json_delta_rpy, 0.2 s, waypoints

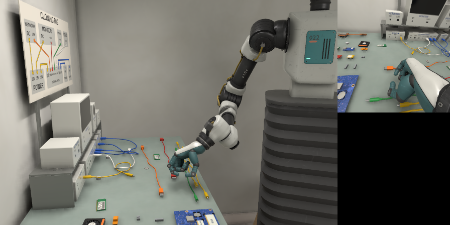R 280 -420 52, 51 3 -86, 5 -100 0, 9, tips 17 30 107, 17 65 108, 6 44 74, -10 40 66, -22 39 59. Base. Camera 1114 -176 470, -92 -32 -21, -33 94 0

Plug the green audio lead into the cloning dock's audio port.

{"arm": {"position": {"x": 9.4, "y": 39.0, "z": -21.3}, "rotation": {"roll": 0.3, "pitch": -0.5, "yaw": 11.1}, "thumb": {"thumb_x": -0.6, "thumb_y": -0.5, "thumb_z": -0.2}, "index": {"index_x": -0.5, "index_y": 0.3, "index_z": 0.7}, "middle": {"middle_x": -0.1, "middle_y": 0.2, "middle_z": 0.2}, "ring": {"ring_x": 0.0, "ring_y": -0.1, "ring_z": 0.0}, "little": {"little_x": -0.1, "little_y": 0.1, "little_z": 0.0}}}
